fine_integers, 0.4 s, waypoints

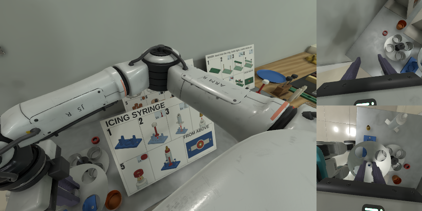R 336 91 953, 0 0 -100, 98 -17 0, 24. L 588 221 972, 23 -30 -93, -80 -60 0, 68. Base. Camera 138 -47 1360, 59 -41 -69, -57 -82 0
33609,9135,95299,-24070,-20188,60,2364,58767,22147,97221,26174,-13105,5147,6755,0,0,0

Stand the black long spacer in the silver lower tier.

46897,7314,93674,-23995,-20306,-14,1503,58762,22123,97232,26175,-13102,5151,6755,-1,-3,-1
